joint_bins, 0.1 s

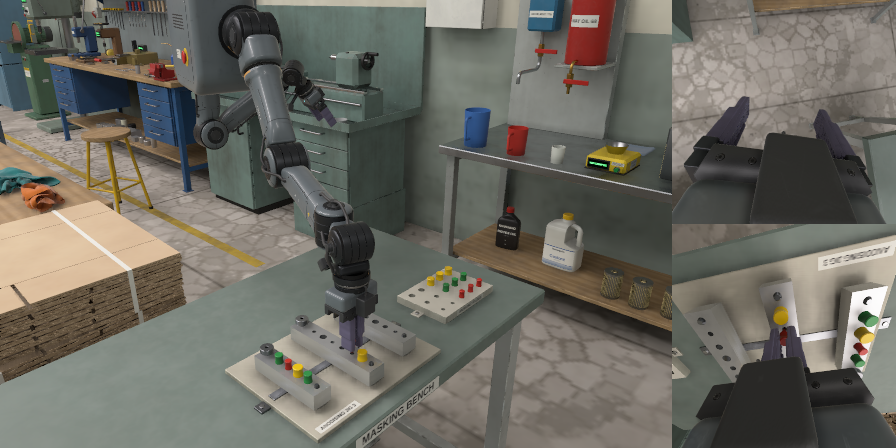R joints -2 32 94 56 -1 -88 -22, 8 -810 896, 0 0 -100, -95 -33 0, 11. L joints -9 -5 4 135 -45 -92 38, 430 202 1084, 57 0 -82, 0 -100 0, 94. Torso joints 577. Base. Camera -405 -1616 1526, 40 83 -39, 90 -44 -2

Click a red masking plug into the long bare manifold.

128 127 128 128 128 130 128 0 128 128 128 128 128 128 128 255 128 128 128 128
